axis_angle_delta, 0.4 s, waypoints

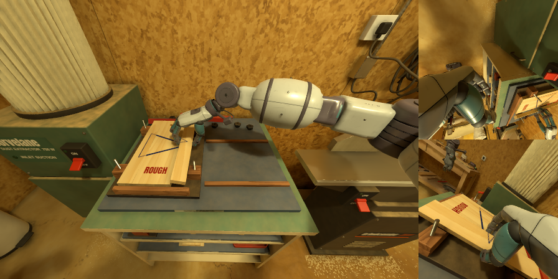R 700 95 878, 1 23 -97, 1 97 23, 44, tips 21 26 153, 30 89 154, 5 90 154. L 297 474 912, 51 -86 0, 0 0 100, 45, tips 21 -25 153, 30 -90 154, 6 -90 155. Base. Head 0 40. Camera 258 0 1260, 77 0 -64, 0 -100 0

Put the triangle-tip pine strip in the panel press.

right position: -0.1 -0.1 -0.7; rotation: -1.00 0.01 0.00 4.0; gripper: 2.9; thumb: 0.3 3.5 -1.0; index: 0.0 -2.2 -0.6; middle: 0.0 -1.3 -0.4
left position: 0.0 0.0 0.0; gripper: 4.5; thumb: 0.0 0.0 0.0; index: 0.0 -0.1 0.0; middle: 0.0 0.0 0.0
base: 0.0 0.0 0.0
head: -0.1 0.0
